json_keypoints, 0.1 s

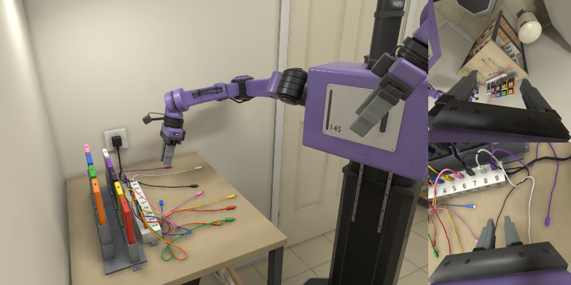R 401 -524 886, 27 -6 -96, -31 -95 -3, 23. L 348 98 1158, 17 -48 -86, 94 34 0, 94. Base. Camera 926 333 1343, -61 -70 -37, -74 67 -3
{"right": {"points": [368.7, -517.3, 1001.2, 407.6, -504.0, 886.4, 394.4, -544.8, 885.3]}, "left": {"points": [327.5, 155.6, 1261.4, 401.7, 117.8, 1157.9, 294.5, 78.9, 1158.0]}, "base": [0.0, 0.0, 0.000]}

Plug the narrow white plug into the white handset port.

{"right": {"points": [343.4, -546.3, 999.4, 343.4, -519.7, 880.5, 330.1, -559.9, 879.1]}, "left": {"points": [327.7, 155.5, 1261.3, 402.0, 117.8, 1157.8, 294.8, 78.8, 1157.9]}}
